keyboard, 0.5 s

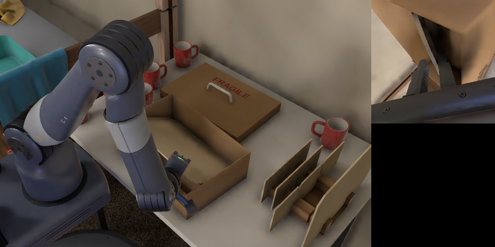R -15 796 699, 22 51 83, -45 81 -38, 18. Base. Camera 914, 0 68 74, 100 0 0

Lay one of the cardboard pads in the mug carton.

> a13 r12 s11 k9 j11
